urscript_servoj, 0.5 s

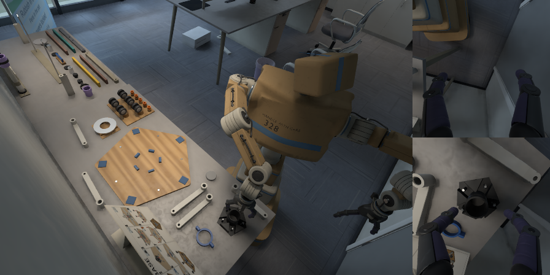R joints 104 -13 -128 62 -58 30 73, 443 -44 98, 0 0 -100, -12 99 0, 88, tips 0 -52 146, 0 52 147. L joints 130 66 -124 125 -83 14 56, 300 404 183, 0 0 -100, 0 100 0, 126, tips 0 75 146, 0 -74 147. Torso joints 502. Base. Camera 895 -87 1067, -61 -22 -76, -43 90 9
servoj([1.8238, -0.2336, -2.2347, 1.0812, -1.0061, 0.5229, 1.2759]) # right
rq_move(78) # right
set_thumb([0.000, -0.052, 0.146]) # right
set_index([0.000, 0.052, 0.147]) # right
servoj([2.2775, 1.1483, -2.1628, 2.1828, -1.4540, 0.2422, 0.9698]) # left
rq_move(0) # left
set_thumb([0.000, 0.075, 0.146]) # left
set_index([0.000, -0.074, 0.147]) # left
set_torso([0.502])
set_base([0.000, 0.000, 0.0000])

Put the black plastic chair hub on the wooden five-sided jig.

servoj([1.7640, -0.2015, -2.1878, 1.0367, -1.0622, 0.4579, 1.2048]) # right
rq_move(101) # right
set_thumb([0.000, -0.047, 0.146]) # right
set_index([0.000, 0.045, 0.147]) # right
servoj([2.2785, 1.1487, -2.1625, 2.1830, -1.4549, 0.2431, 0.9696]) # left
